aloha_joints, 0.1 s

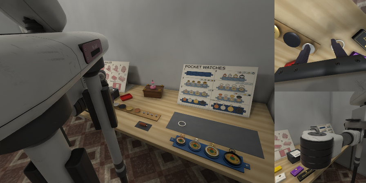R joints -59 95 87 140 84 87 89, 544 -61 63, 0 -1 -100, -18 98 -1, 63. Torso joints 583. Base. Camera -292 -298 548, 89 1 -45, -5 -99 -11
[-1.035, 1.661, 1.523, 2.447, 1.472, 1.526, 1.547, 0.58, 0.583, 0.000, 0.000, 0.000]

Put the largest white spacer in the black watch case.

[-1.162, 1.639, 1.558, 2.389, 1.512, 1.530, 1.734, 0.58, 0.584, 0.000, 0.000, 0.000]
